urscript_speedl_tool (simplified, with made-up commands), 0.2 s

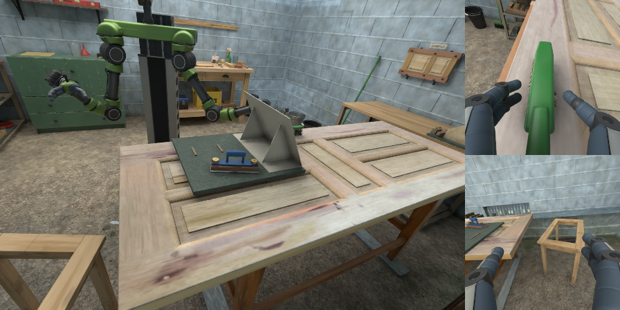R -793 376 1077, 45 17 -88, -89 0 -46, 124, tips 0 -71 146, 12 70 147, -12 70 146. L 423 525 1289, 71 64 28, 42 -7 -91, 65, tips 0 42 145, 12 -41 147, -12 -41 147. Base. Camera 1373, 5 51 86, 100 -10 0

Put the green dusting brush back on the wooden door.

right: speedl(in_tool([0.000, 0.000, 0.000, 0.00, 0.00, 0.00]), a=5)
right: rq_move(4)
right: set_thumb([0.000, 0.000, 0.000])
right: set_index([0.000, 0.000, 0.000])
right: set_middle([0.000, 0.000, 0.000])
left: speedl(in_tool([0.042, 0.003, -0.022, 0.00, 0.00, 0.00]), a=5)
left: rq_move(122)
left: set_thumb([0.000, 0.000, 0.000])
left: set_index([0.000, 0.000, 0.000])
left: set_middle([0.000, 0.000, 0.000])
set_base([0.000, 0.000, 0.00])
